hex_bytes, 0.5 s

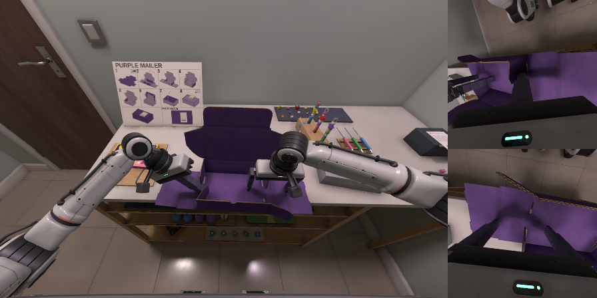R 161 531 288, 1 99 14, -100 0 3, 128. L -80 512 271, 53 85 -2, -84 53 5, 0. Base. Head 0 48. Camera 1327, 0 74 67, 100 0 0

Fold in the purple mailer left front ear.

80080080080080080000097F64393F6949167EEFFA800800800800800
